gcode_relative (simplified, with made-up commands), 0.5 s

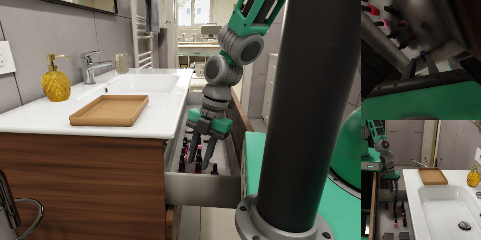R 300 296 109, -7 20 -98, -28 -94 -17, 32. Camera -250 210 450, 91 23 -36, 24 -97 0

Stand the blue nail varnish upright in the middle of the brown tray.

G91 G1 X-9.1 Y1.8 Z-11.0 A-2.8 B-5.1 C18.7 S32.4
